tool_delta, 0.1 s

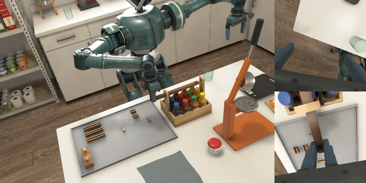R -43 798 966, 0 100 0, 36 0 -93, 15. L 479 722 1380, 0 100 0, -86 0 -51, 110. Base. Camera 1720, -9 61 79, 99 15 0

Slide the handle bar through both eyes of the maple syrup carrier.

R504500500500501500485 L500500500 B500500500
